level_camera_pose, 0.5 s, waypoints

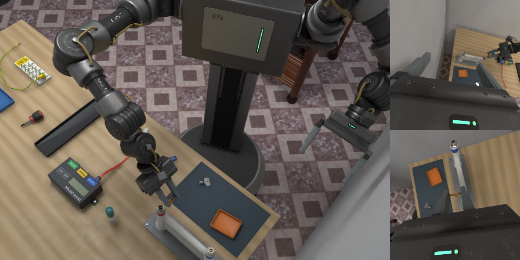R -24 1054 464, 43 82 -38, -66 1 -75, 27. L 348 798 449, -53 60 -59, -74 0 67, 110. Camera 1270, 4 83 56, 100 -4 0
R494764366543582462434501425027 L587699362447560441426500567110

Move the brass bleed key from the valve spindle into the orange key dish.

R532786367528591471426501433001 L587700362447560441426500567110
